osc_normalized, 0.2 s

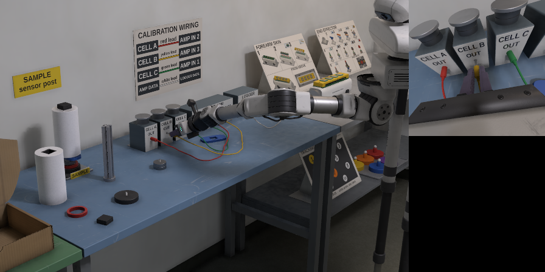R 954 -239 910, 65 -57 -50, -66 -76 0, 13. Base. Camera 767 2127 1759, 3 -94 -34, -100 -3 0

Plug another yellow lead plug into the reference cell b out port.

[0.071, -0.059, 0.000, 0.000, 0.000, 0.000, 0.99, 0.000, 0.000, 0.000]
